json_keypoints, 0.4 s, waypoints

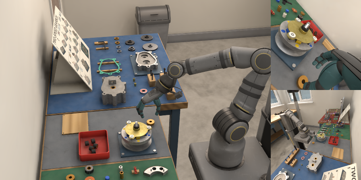R 328 -163 61, 0 1 -100, 100 1 0, 45, tips 12 10 104, 20 68 105, 6 68 105. Base. Camera 547 993 979, -12 -82 -56, -99 15 -1
{"arm": {"points": [327.6, -164.0, 180.8, 295.4, -163.5, 60.7, 360.7, -163.0, 60.9], "thumb": [12.1, 10.4, 104.3], "index": [20.0, 68.3, 105.3], "middle": [5.9, 68.4, 104.7]}, "base": [0.0, 0.0, 0.000]}

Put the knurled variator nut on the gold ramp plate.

{"arm": {"points": [323.0, -170.6, 168.6, 290.3, -170.6, 48.5, 355.8, -170.2, 48.6], "thumb": [12.2, 10.5, 104.3], "index": [20.1, 68.1, 105.3], "middle": [5.9, 68.6, 104.7]}, "base": [-0.1, 0.1, 0.000]}
